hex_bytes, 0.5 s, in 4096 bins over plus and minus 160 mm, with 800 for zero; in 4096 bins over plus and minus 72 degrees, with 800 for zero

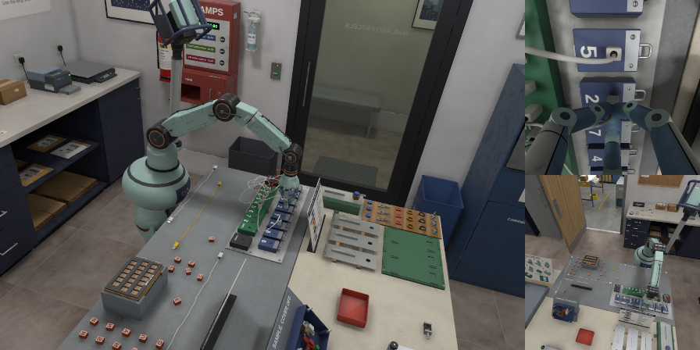R 198 1068 1502, 1 100 -1, 68 -1 -73, 1, tips 0 -9 146, 6 4 145, -8 5 146. Base. Camera 2023, 4 53 85, 100 -8 0

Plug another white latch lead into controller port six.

800800800800800800CD980071184690789A8616E889D864800800800
